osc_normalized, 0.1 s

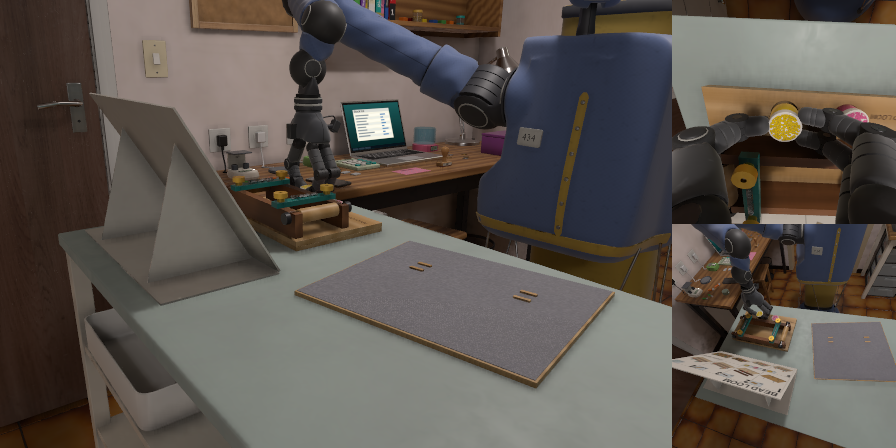R 591 -319 46, 0 0 -100, 7 100 0, 31, tips 0 -28 159, 15 25 160, -15 25 160. Base. Camera 1281 591 319, -62 -73 -29, -76 64 0

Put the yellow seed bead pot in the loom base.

[0.000, 0.000, 0.000, 0.000, 0.000, 0.000, 0.79, 0.000, 0.000, 0.000, 0.000, 0.000, 0.000, 0.000, 0.000, 0.000, 0.000, 0.000, 0.000]
